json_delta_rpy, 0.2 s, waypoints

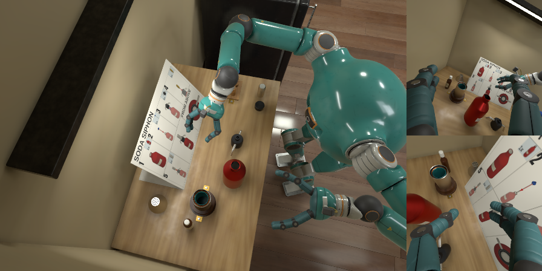R 612 33 1044, 49 41 -77, 74 -66 12, 57, tips 0 -38 145, 12 37 147, -12 36 147. L 422 329 1175, 96 -28 -7, -23 -90 38, 126, tips 0 75 145, 12 -74 147, -12 -74 147. Base. Camera 616 454 2028, -2 -38 -92, -99 15 -5

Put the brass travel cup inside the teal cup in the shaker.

{"right": {"position": {"x": -9.8, "y": -51.1, "z": 1.8}, "rotation": {"roll": 0.0, "pitch": -0.1, "yaw": -1.8}, "thumb": {"thumb_x": 0.0, "thumb_y": 0.6, "thumb_z": 0.0}, "index": {"index_x": 0.0, "index_y": 0.1, "index_z": -0.1}, "middle": {"middle_x": 0.0, "middle_y": 0.4, "middle_z": 0.0}}, "left": {"position": {"x": -0.1, "y": 0.0, "z": 0.1}, "rotation": {"roll": 0.0, "pitch": 0.0, "yaw": 0.1}}}
